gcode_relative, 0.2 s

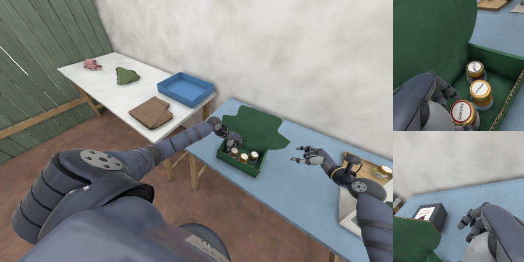R 641 -146 161, 11 81 -57, 99 -14 0, 38, tips 15 10 124, 15 83 126, 6 44 74, -10 41 66, -21 39 60. L 565 105 65, -17 -30 -94, -87 49 1, 24, tips 15 -19 124, 15 -72 125, 6 -45 63, -10 -43 56, -22 -41 51. Base. Head 35 48. Camera 115 45 675, 55 38 -74, 57 -82 0

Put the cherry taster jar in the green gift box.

T1 G91 G1 X0.0 Y0.0 Z0.0 A0.0 B0.0 C0.0 S37.9
T2 G91 G1 X0.3 Y0.4 Z-10.3 A0.0 B0.2 C-0.1 S9.0
